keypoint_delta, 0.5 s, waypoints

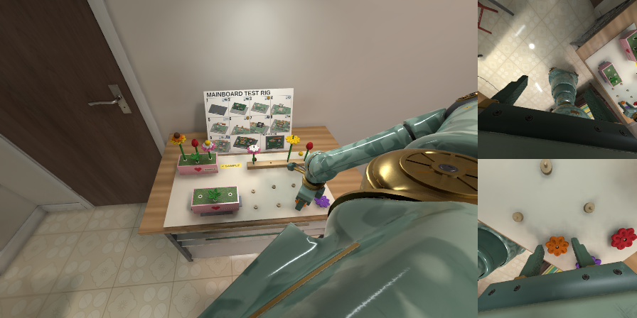R 240 578 324, 0 100 0, 56 0 83, 54. L -405 163 98, 0 100 0, 76 0 65, 110. Base. Camera 609, 0 73 69, 100 0 0

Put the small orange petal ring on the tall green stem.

R500492500510500516488500484 L500500500 B500500500
